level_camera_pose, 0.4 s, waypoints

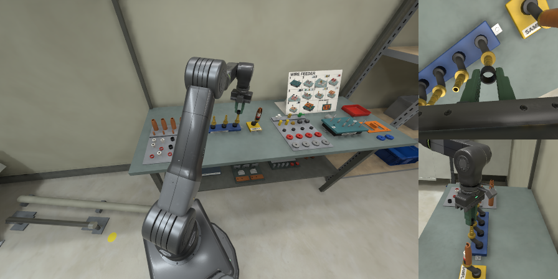R 177 466 712, 0 100 0, 92 0 -39, 23. Base. Camera 620, 0 70 71, 100 0 0
R544617428500600500592500461023 B500500500

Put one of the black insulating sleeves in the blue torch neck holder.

R545618428500600500592500461000
